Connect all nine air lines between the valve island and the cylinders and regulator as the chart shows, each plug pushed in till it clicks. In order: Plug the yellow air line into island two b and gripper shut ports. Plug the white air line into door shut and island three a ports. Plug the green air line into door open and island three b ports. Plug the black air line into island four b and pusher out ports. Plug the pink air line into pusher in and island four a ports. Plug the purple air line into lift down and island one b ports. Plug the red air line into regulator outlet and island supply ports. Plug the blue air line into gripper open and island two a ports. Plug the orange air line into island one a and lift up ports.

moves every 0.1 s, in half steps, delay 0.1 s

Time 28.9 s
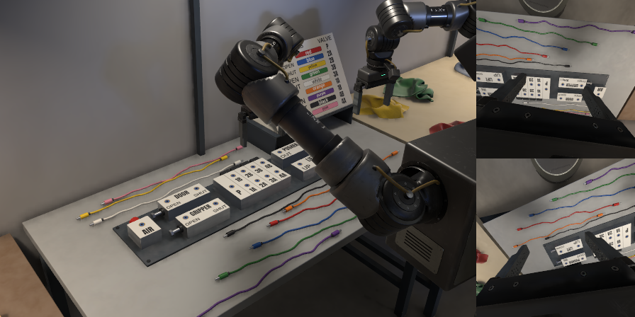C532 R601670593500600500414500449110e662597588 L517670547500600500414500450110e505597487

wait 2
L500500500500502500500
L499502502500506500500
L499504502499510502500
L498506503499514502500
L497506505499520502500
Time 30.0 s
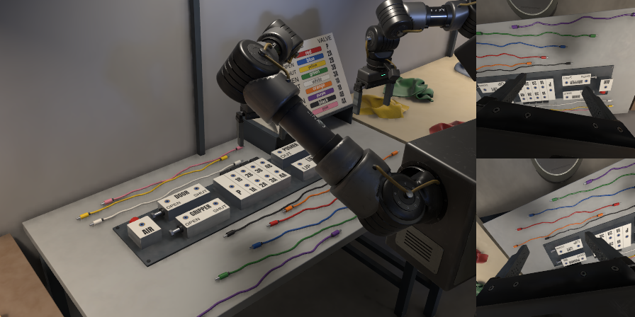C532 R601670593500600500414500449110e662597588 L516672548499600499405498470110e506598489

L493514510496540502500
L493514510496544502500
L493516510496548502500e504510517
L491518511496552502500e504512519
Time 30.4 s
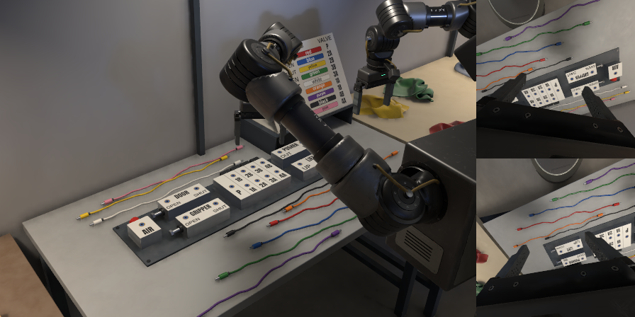C532 R601670593500600500414500449110e662597588 L515675550497600497400497499110e507599493

L490518512496554502500e506512520
L490520512493558503500e510508518
L491520513493562503500e510510521
L491520513493564503500e510510521
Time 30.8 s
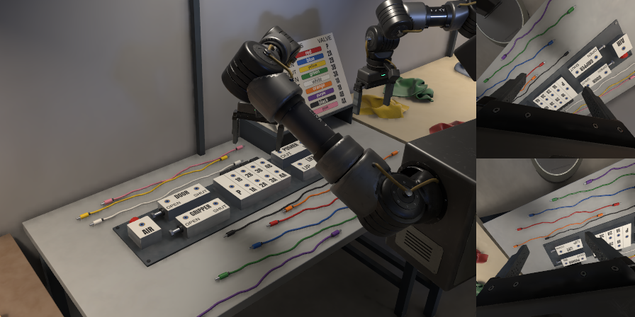C532 R601670593500600500414500449110e662597588 L513680553493600495410496543110e509601497

L490522512491566503500e510510521
L487522513491568503500e511510524
L489524514489570502500e511514524
L487524513489572502500
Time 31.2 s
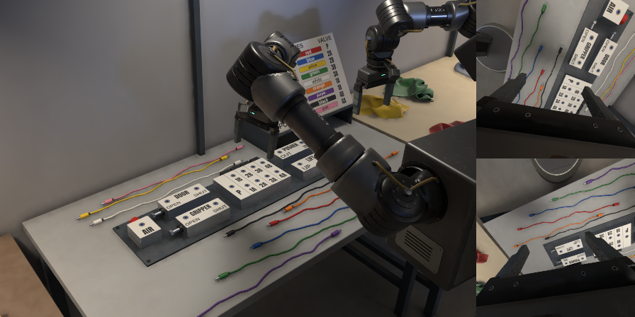C532 R601670593500600500414500449110e662597588 L510684556489599493440499580110e511603501

L487524513487576501500
L486522515486576500500
L489524514484578502500e514516526
L487524513484578502500e511518524
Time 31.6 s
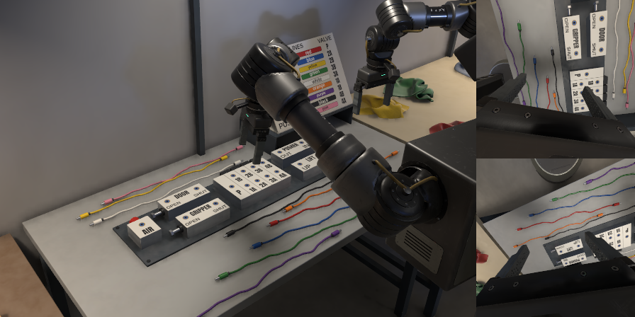C532 R601670593500600500414500449110e662597588 L508688558484598490482507598110e514606506

L486522515483578501500e512518522
L486522515481578500500e515516524
L487522513481578500500e515516524
L487522513478580500500e516514520
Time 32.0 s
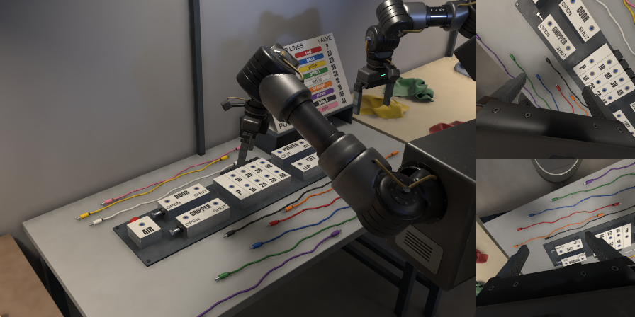C532 R601670593500600500414500449110e662597588 L505693561479597489536519591110e517609511

L487522513478580500500e515516521
L487520513478578500500e515516521
L486520515477576499500e516516520
L487520513475574498500e517516521
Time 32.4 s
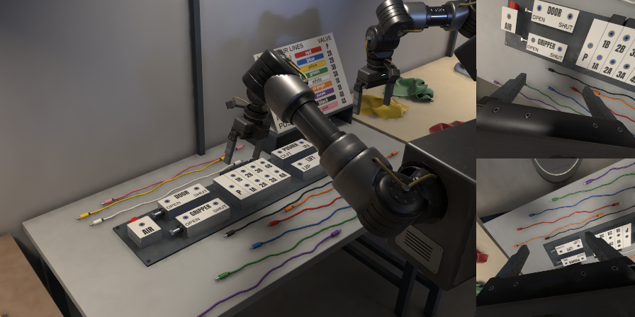C532 R601670593500600500414500449110e662597588 L502698564471595487581531549110e520612515

L489518514475574498500e516516520
L490516512476572501500e515514517
L490516512476568501500e515516517
L488514511474566500500e513516516
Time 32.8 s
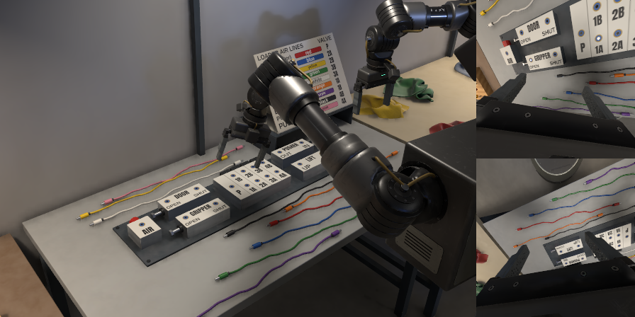C532 R601670593500600500414500449110e662597588 L500701566466593486594535504110e523616519

L488514511475564498500e513514516
L491512511475562498500e513512513
L492512512474558500500e515518514
L492510512476556501500
